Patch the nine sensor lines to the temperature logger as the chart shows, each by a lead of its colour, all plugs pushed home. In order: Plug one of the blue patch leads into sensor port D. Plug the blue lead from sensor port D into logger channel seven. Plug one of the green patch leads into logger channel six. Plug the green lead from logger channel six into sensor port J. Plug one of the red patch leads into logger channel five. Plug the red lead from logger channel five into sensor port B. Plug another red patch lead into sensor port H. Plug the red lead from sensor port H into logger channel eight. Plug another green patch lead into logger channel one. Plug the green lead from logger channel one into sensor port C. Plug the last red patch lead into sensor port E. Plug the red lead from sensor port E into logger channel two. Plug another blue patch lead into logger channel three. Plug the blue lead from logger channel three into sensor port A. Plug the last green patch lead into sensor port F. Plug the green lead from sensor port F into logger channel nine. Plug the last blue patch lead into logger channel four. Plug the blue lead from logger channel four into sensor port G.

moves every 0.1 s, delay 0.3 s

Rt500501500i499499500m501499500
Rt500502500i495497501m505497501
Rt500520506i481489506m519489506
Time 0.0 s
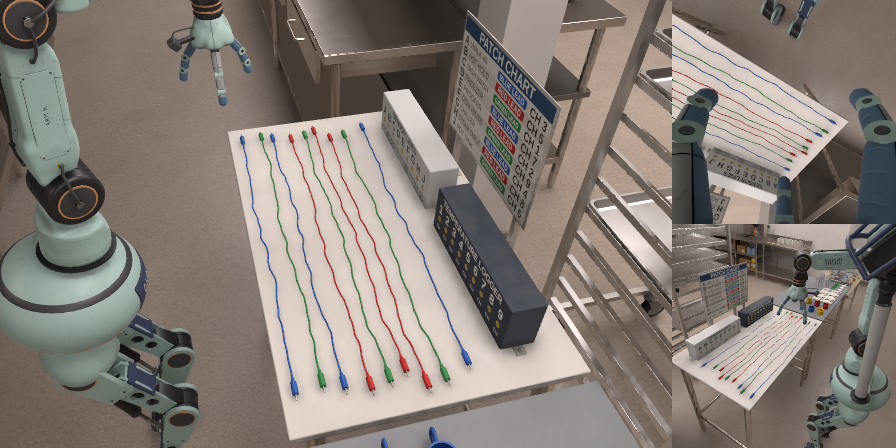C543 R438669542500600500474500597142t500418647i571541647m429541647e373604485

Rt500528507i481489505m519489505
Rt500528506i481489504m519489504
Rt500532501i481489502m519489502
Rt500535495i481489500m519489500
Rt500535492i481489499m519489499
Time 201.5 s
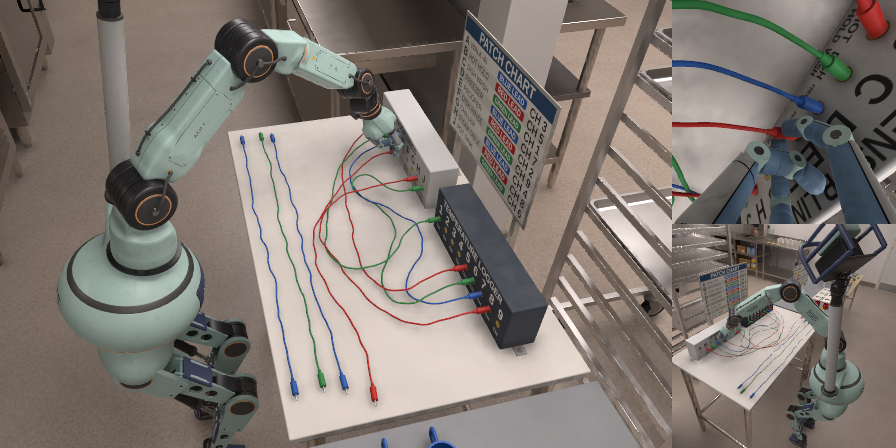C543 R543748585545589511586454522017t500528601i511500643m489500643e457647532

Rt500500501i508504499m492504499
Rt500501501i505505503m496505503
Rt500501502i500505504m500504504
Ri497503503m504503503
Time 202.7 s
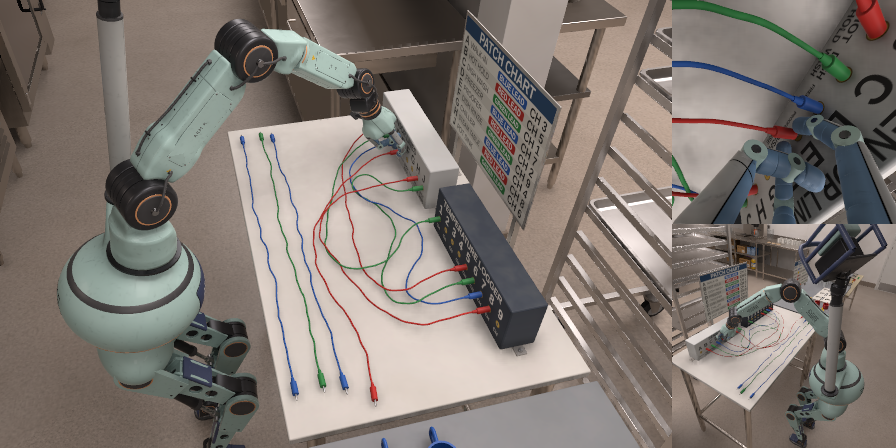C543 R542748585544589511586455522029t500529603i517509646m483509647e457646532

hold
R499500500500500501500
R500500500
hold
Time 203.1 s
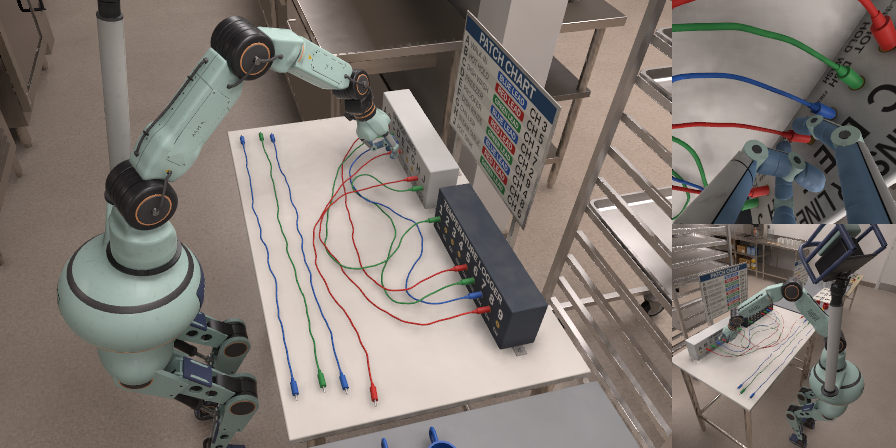C543 R538749584542590510588457522029t500529603i517509646m483509647e455645532

Ri492496501m508496500
Rm508496501
Ri491496500m508496500
Ri492496499m507496499
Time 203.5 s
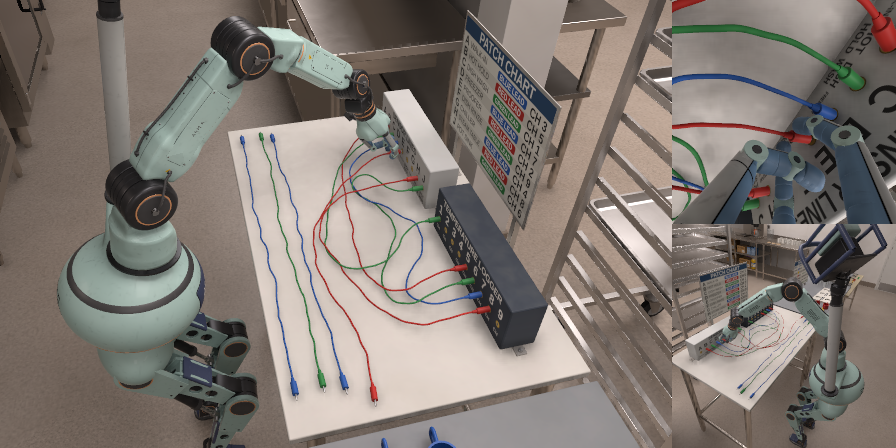C543 R538749584541591510588458522027t500529603i516509647m484509647e456645532

Ri489494496m511494497
Ri486494494m512495496
Ri485495493m514496495
Ri484496492m516497493
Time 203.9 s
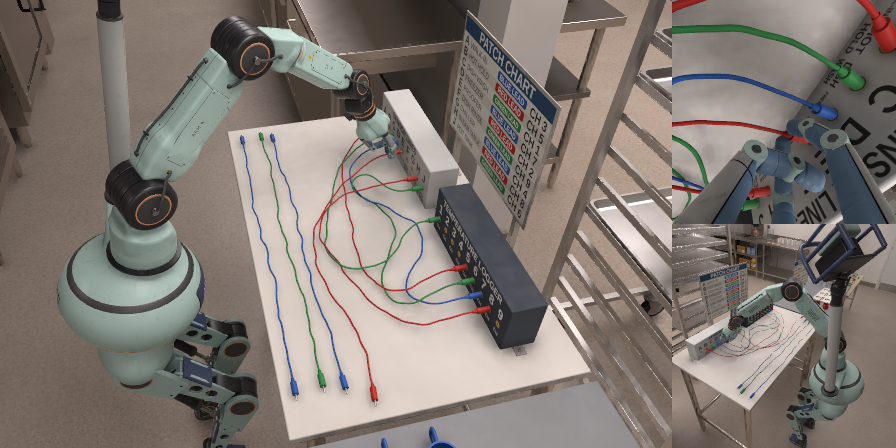C543 R538749584541591510588458522017t500529603i509504648m490504648e456645532

Rt500500499i484498491m517499491
Ri485501492m515501492
hold
hold
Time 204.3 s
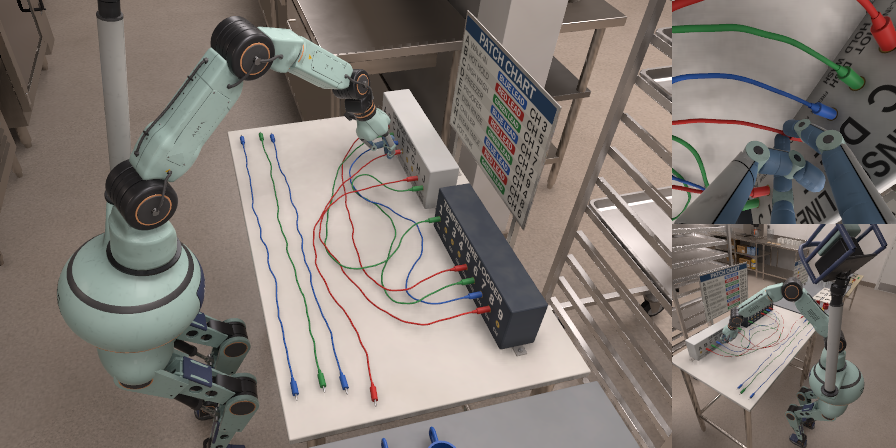C543 R538749584541591510588458522015t500529602i508503648m491503648e456645532

hold
R501499501
R502498501
R504498501
R507498502
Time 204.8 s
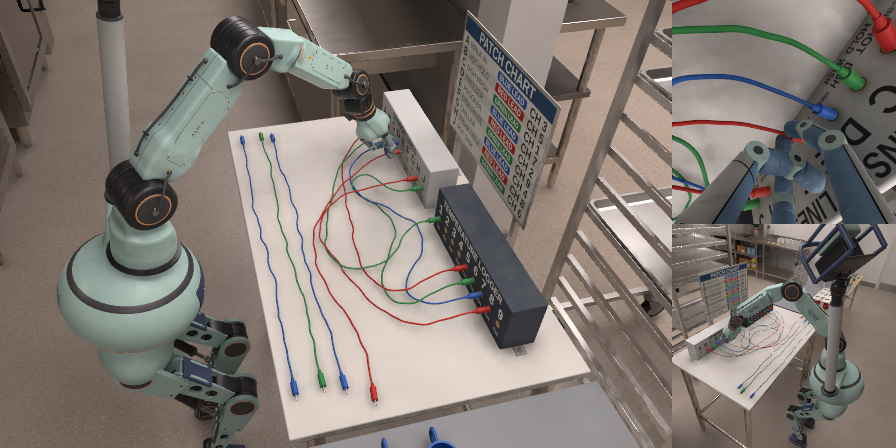C543 R538749584541591510588458522016t500528602i508504647m491504648e456645532

R508498502
R509499502
R509500502
R509500503i498508502m504508501
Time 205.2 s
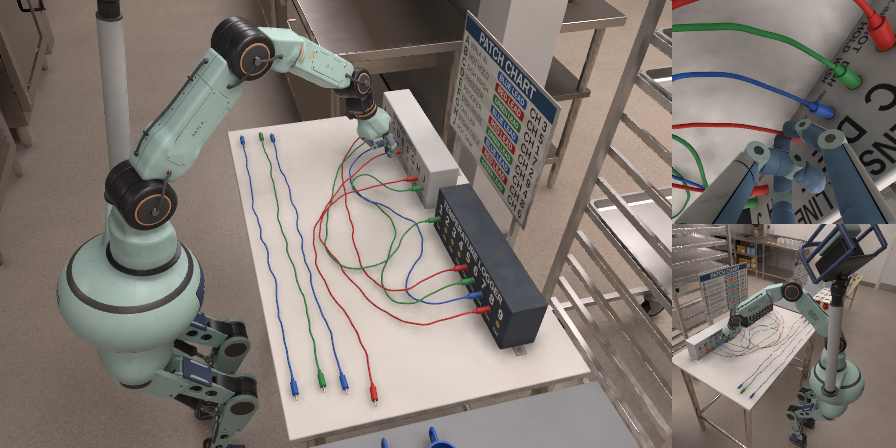C543 R539748584541591510588458522015t500529602i508501646m491501647e456646532

R508500502t500500501i497514503m505514502
Ri498516504m504515502
Ri498516503m504515502
Rt500499498i498516502m504515501
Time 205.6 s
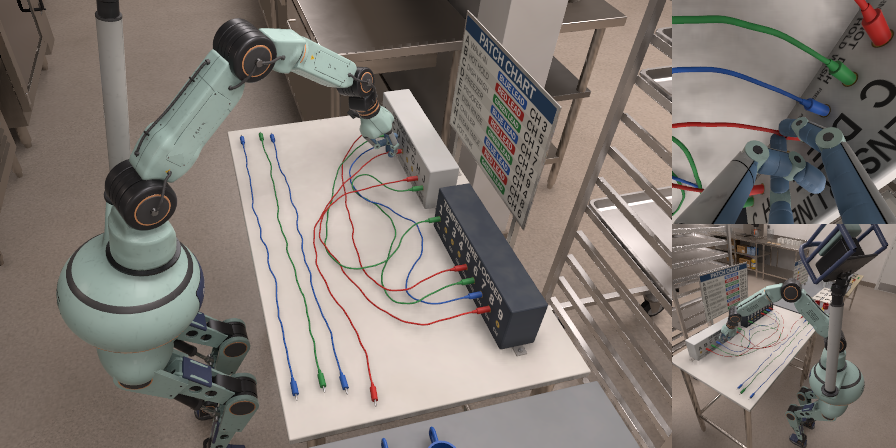C543 R541748585541591510588458522016t500529602i509498646m491498646e457647532

Ri505513501m496513501
Ri504511500m496511500
Ri504510500m496511500
Ri506507499m494508499
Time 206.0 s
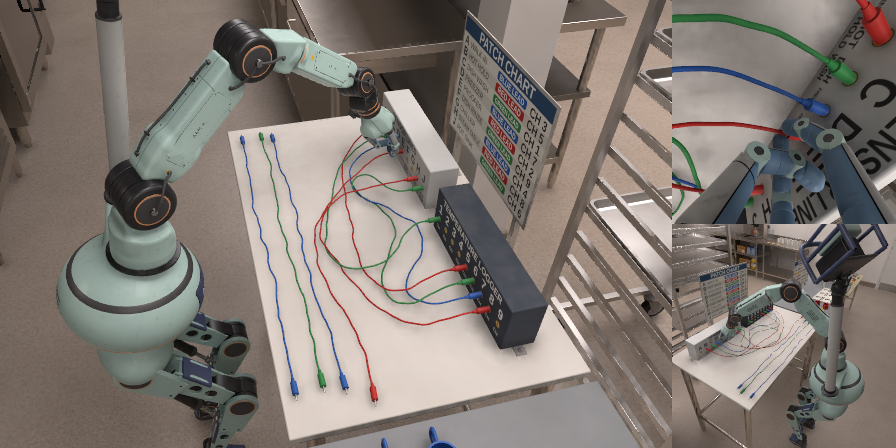C543 R540748585540591510588458522015t500528601i509501647m491501647e457647532

Rt500500501i506498500m493499500
Rt500501501i504496500m496496500
Rt500501501i501497500m499497500
Rt500501501
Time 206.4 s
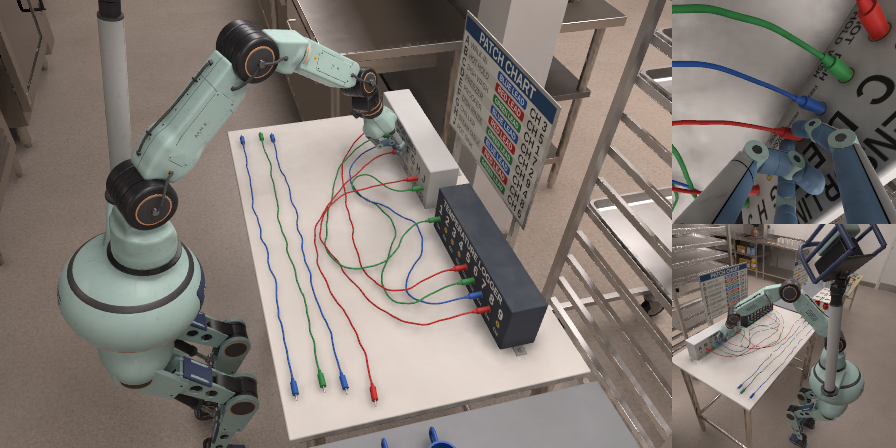C543 R542748585541591510588458522028t500528600i515512647m485512646e458647532

Rt500500501i499501500m501500500
Ri499501500m501501500
hold
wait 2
R494493499500502500500
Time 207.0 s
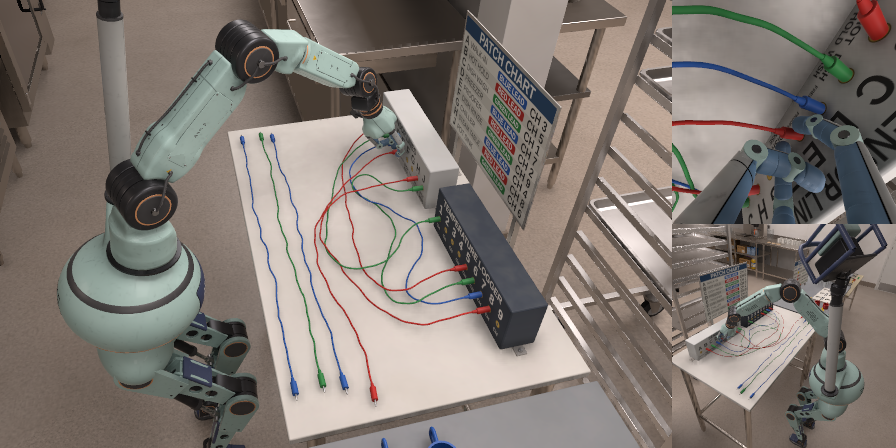C543 R542748585541591510588458522029t500528602i517509647m483509647e457647532

R489485496500505500500
R485480487500508500500
R484481475500510500500
R488489462500512500500
R493498453500513500500
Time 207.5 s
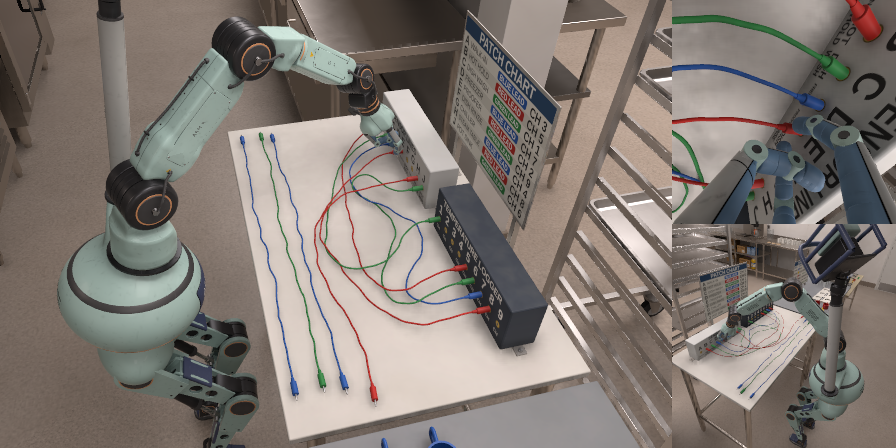C543 R539744584542591508589457517029t500528603i517509647m483510647e453642530

R496501448500514501500
R496501447500514501500
R495501448499514500500
R495501449499514500500
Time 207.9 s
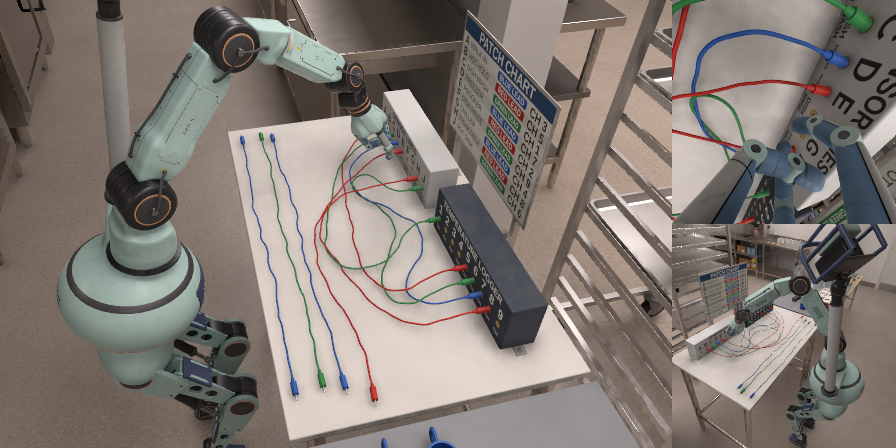C543 R534740566543590501590457501029t500528603i517509647m483510647e448635521

R496502448500514500500
R496502448499514500500
R495501448499514501500
R495501450500514501500
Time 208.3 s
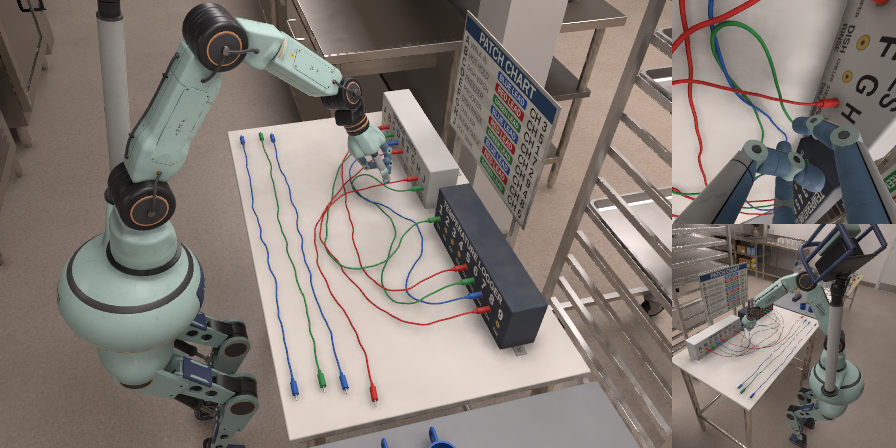C543 R532740542542590492588457481029t500528603i517509647m483510647e444630514

R496501449500514500500
R496501449499514500500
R496501448499514500500
R496501449499514500500
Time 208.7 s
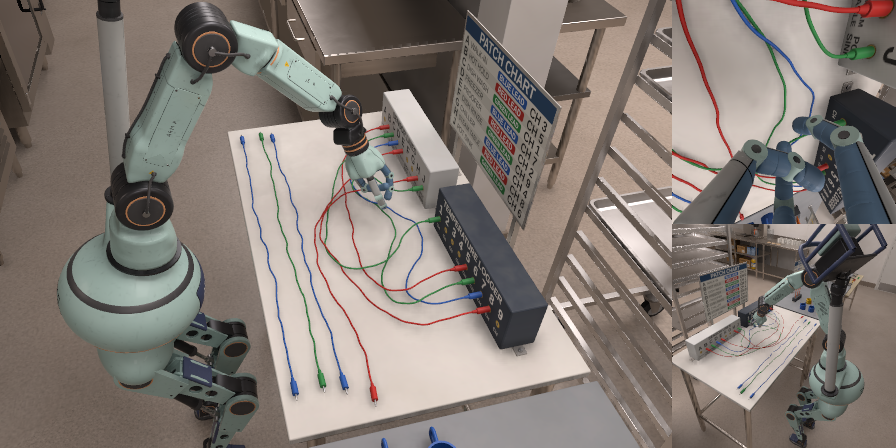C543 R529741519539591484583458463029t500528603i517509647m483510647e442628507

R495501447499514500500
R495501449499513500500
R496501449500514500500
R496502448500514500500
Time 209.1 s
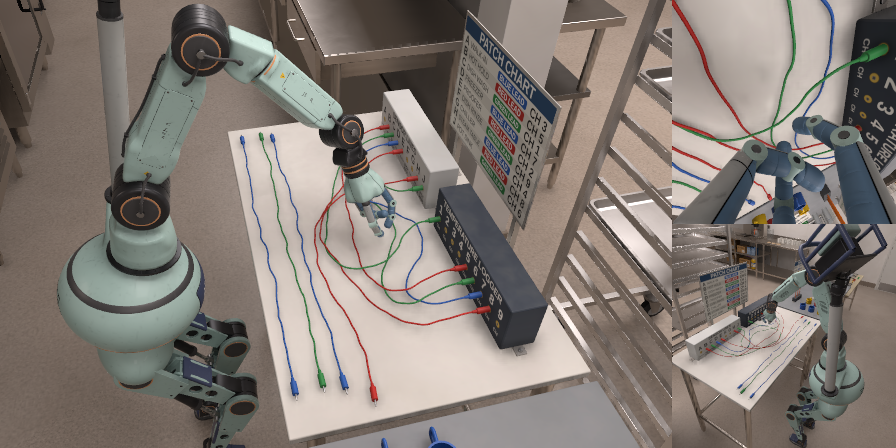C543 R527742496534591476573458446029t500528603i517509647m483510647e441627502

R496502448499514500500
R496501448499514501500
R496500448499514500500
R496501447499514500500
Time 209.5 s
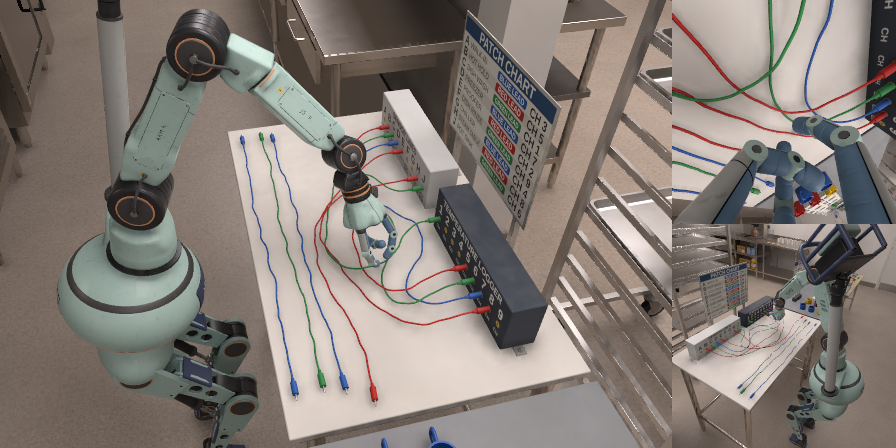C543 R525742473529591469560458432029t500528603i517509647m483510647e443627496

R496501447499514500500
R496501449499513500500
R495501449500513500500
R496501448500514500500
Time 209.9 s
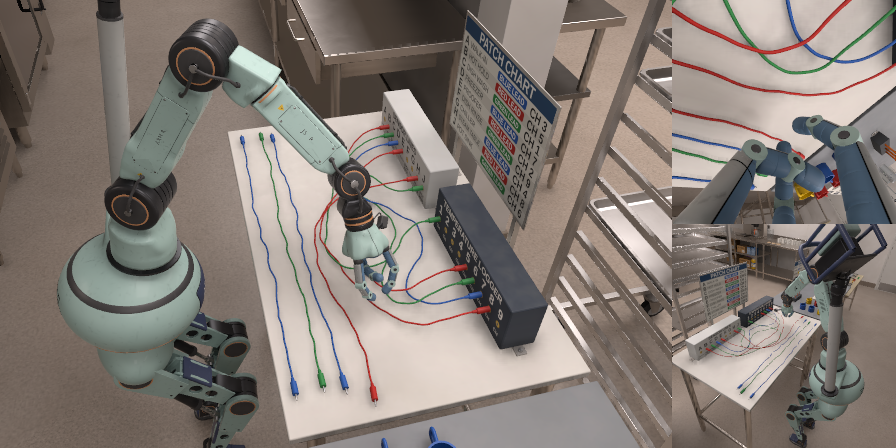C543 R523743449521591464544458421029t500528603i517509647m483510647e447630490

R496502448499514500500
R496506452499513500500
R497514460499512500500
R499522470499510500500
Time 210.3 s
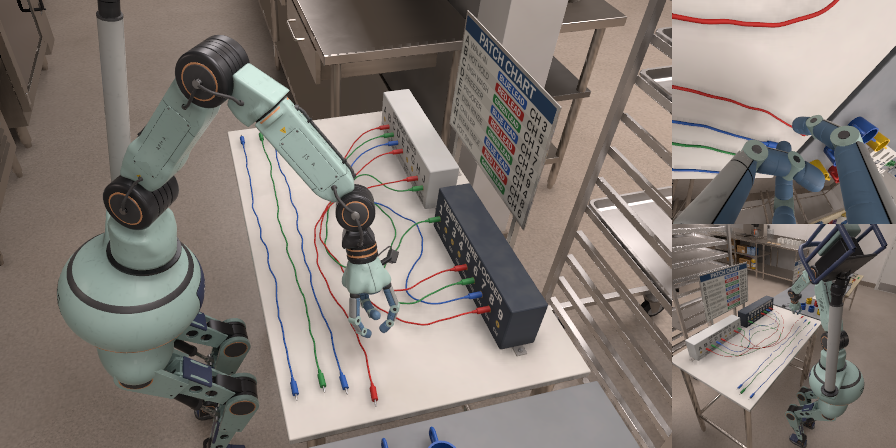C543 R520743426513591461527459413029t500528603i517509647m483510647e451634481

R501522482499508500500
R501518491499505500500
R500510497
hold
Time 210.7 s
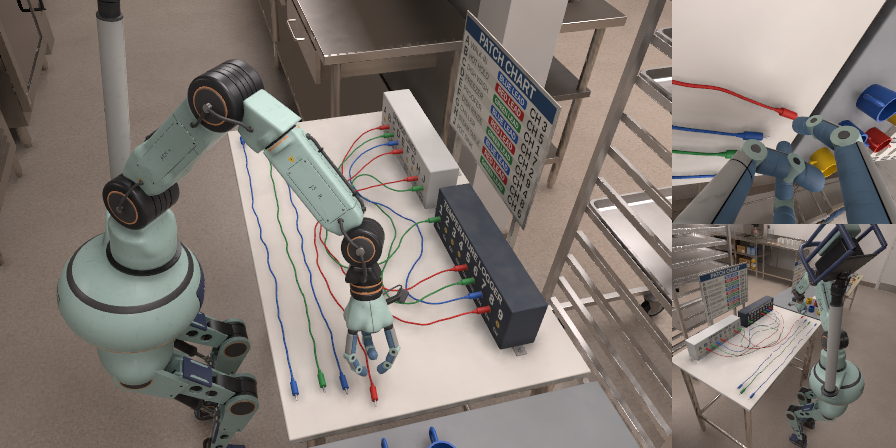C543 R519750410506591459512459410029t500528603i517509647m483510647e458641473

R500500501
hold
hold
hold
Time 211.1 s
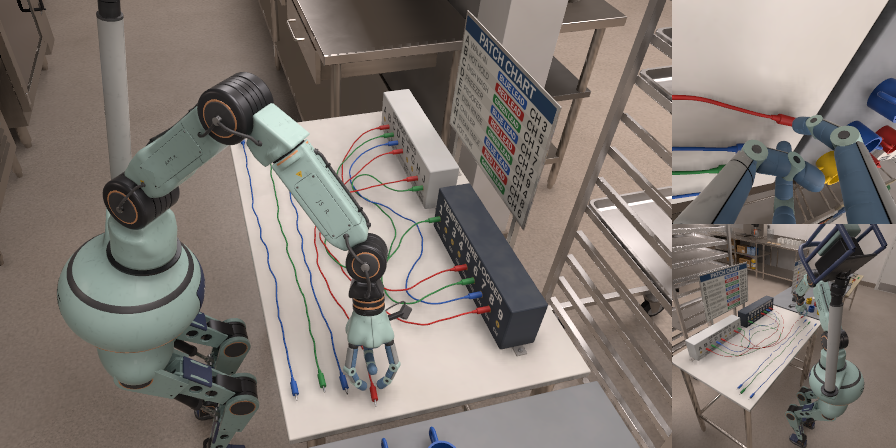C543 R519754408504591458509458410029t500528603i517509647m483510647e459642472

R500501500
R501504500
R502505499500499500500
R502505499
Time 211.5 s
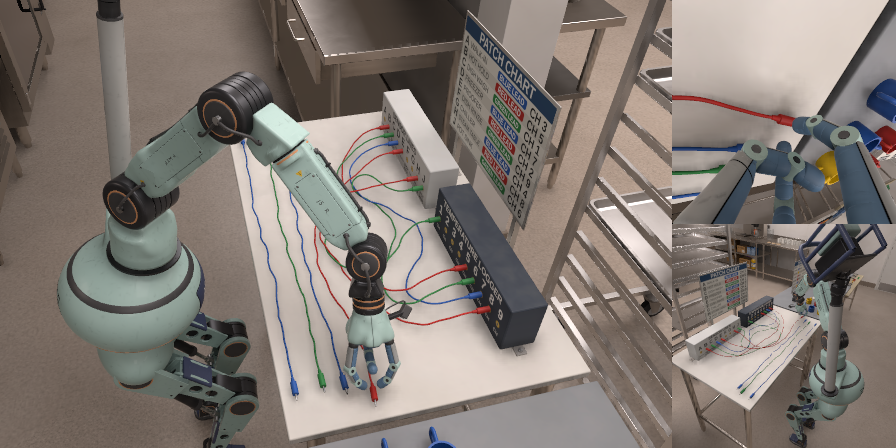C543 R519754409505591458509458410029t500528603i517509647m483510647e459642472

R501505500500499500500
R501506500
R500506500
R500506500
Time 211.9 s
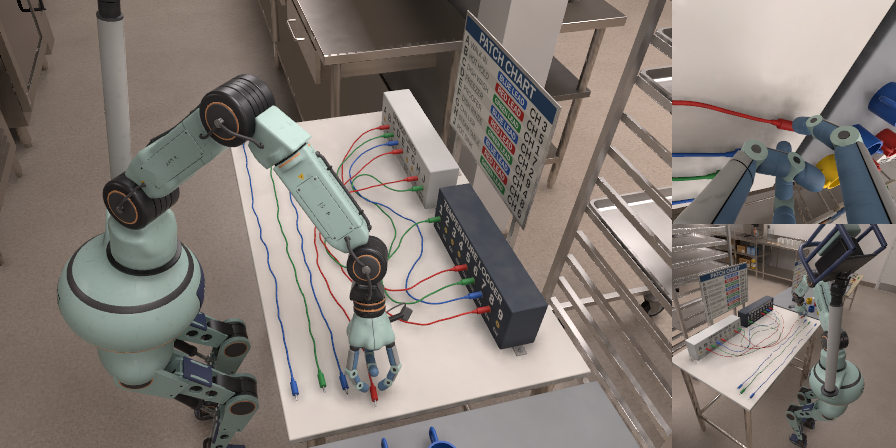C543 R520756408505591458510458410029t500528603i517509647m483510647e461644471

R500504500
R500503500
R500502500
R500502500
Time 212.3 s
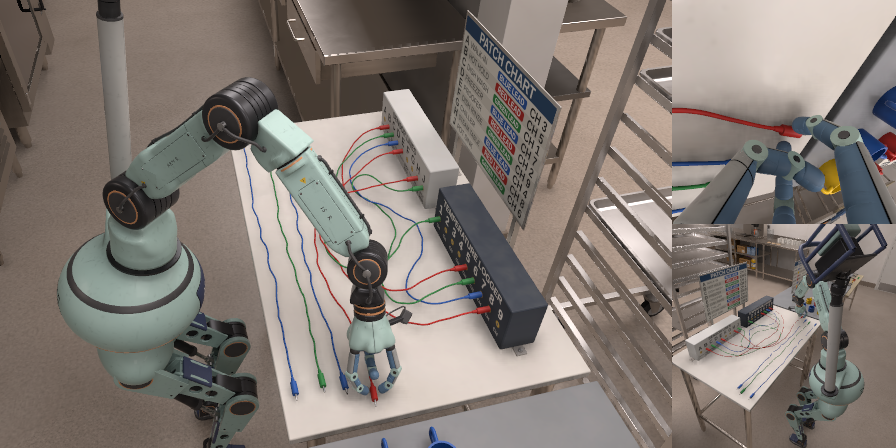C543 R520759408505591458511458410029t500528603i517509647m483510647e462645471

R500502500
R500502500
R500500500
hold
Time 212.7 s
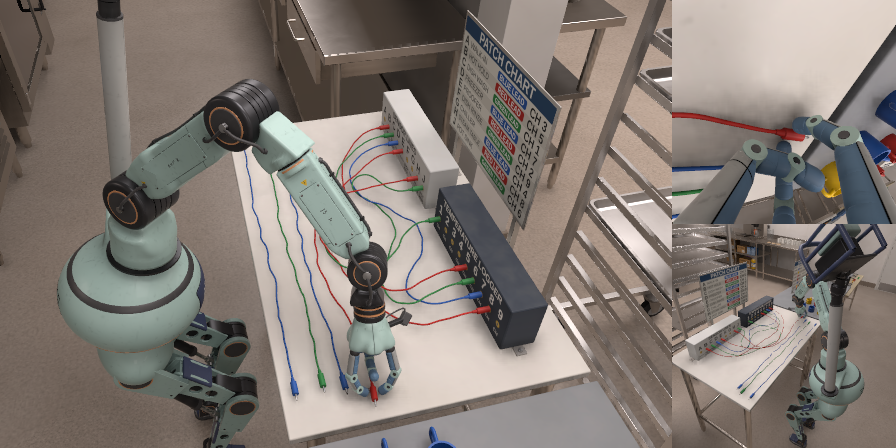C543 R520760408505591458511458410029t500528603i517509647m483510647e462645471

Ri499500499
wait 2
Ri501500500
Ri501500501m501499500
R500499500
hold
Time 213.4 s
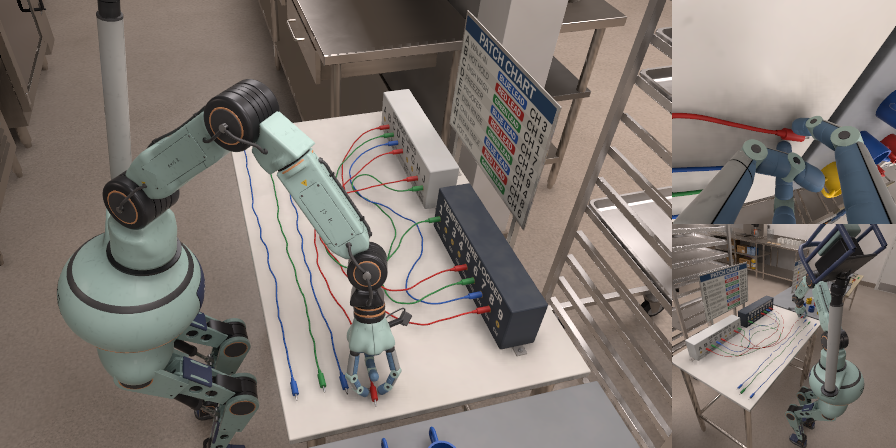C543 R520760408505591458511458410028t500528603i516509646m483510647e462645471

hold
hold
Ri488493496m513493495
Ri484491491m516491491
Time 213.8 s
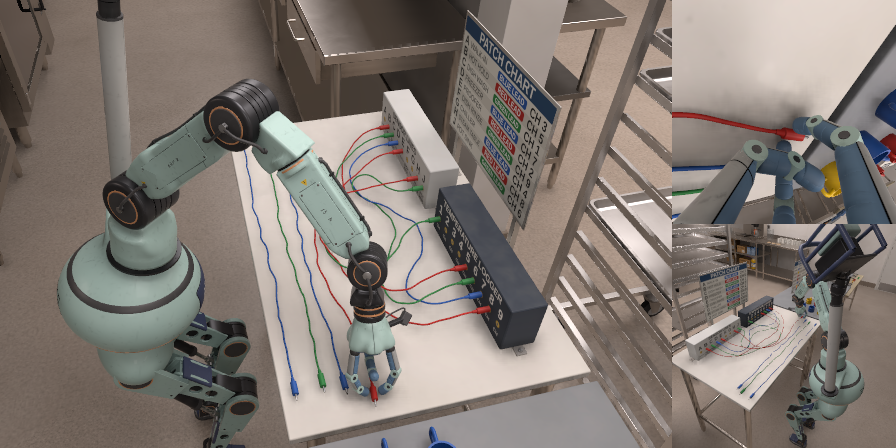C543 R520759408505591458511458410028t500528603i517510647m484509647e462645471

Ri484491490m516491490
Ri483492490m516492490
Ri482496489m518496489
Ri480499489m518498489
Ri480500489
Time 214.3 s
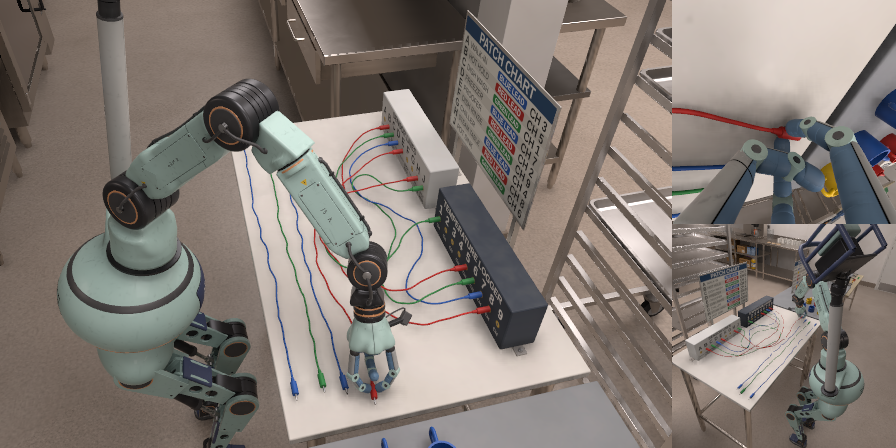C543 R520759408505591458511458410018t500528603i511502643m490502643e462645471

Rt500500498
Rm519498489
hold
hold
